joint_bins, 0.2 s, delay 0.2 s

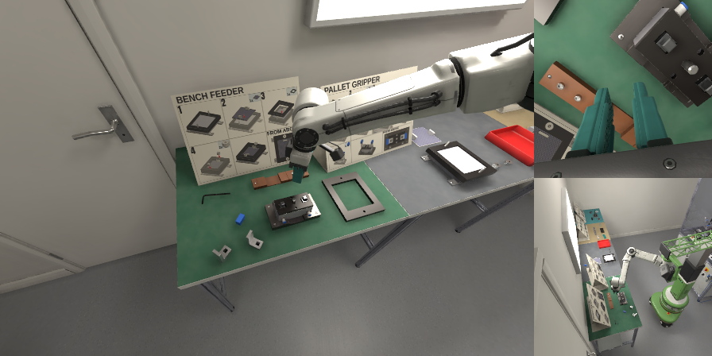R joints 48 97 -118 105 90 -61 8, 849 -71 103, 0 0 -100, -74 67 0, 23. Torso joints 518. Base. Head -22 50. Camera 513 167 574, 59 -23 -77, -37 -93 0

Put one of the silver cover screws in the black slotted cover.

124 124 131 107 134 123 157 62 128 128 128 128 128 128
